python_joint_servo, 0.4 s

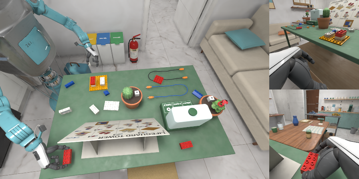R joints 29 46 11 71 25 -54 68, 575 -643 67, 61 16 -77, 29 -96 2, 39, tips 15 9 124, 15 82 125, 6 44 63. L joints 33 33 -48 105 43 -46 51, 476 42 -23, -11 -61 -79, -98 18 0, 46, tips 15 -5 124, 15 -89 125, 6 -43 74. Torso joints 317. Base. Camera 905 -634 756, -5 52 -85, 99 12 1
right.servo_j([0.506, 0.802, 0.187, 1.242, 0.433, -0.938, 1.180])
right.gripper.move(0.039)
right.move_thumb(0.015, 0.009, 0.124)
right.move_index(0.015, 0.082, 0.125)
right.move_middle(0.006, 0.044, 0.063)
left.servo_j([0.576, 0.573, -0.835, 1.827, 0.745, -0.808, 0.886])
left.gripper.move(0.046)
left.move_thumb(0.015, -0.005, 0.124)
left.move_index(0.015, -0.089, 0.125)
left.move_middle(0.006, -0.043, 0.074)
torso.move(0.317)
base.move(0.000, 0.000, 0.000)

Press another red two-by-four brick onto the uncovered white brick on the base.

right.servo_j([0.380, 0.751, 0.190, 1.648, 0.300, -1.205, 1.407])
right.gripper.move(0.024)
right.move_thumb(0.016, 0.021, 0.124)
right.move_index(0.016, 0.071, 0.125)
right.move_middle(0.006, 0.045, 0.063)
left.servo_j([0.575, 0.572, -0.836, 1.825, 0.745, -0.807, 0.885])
left.move_middle(0.006, -0.044, 0.074)
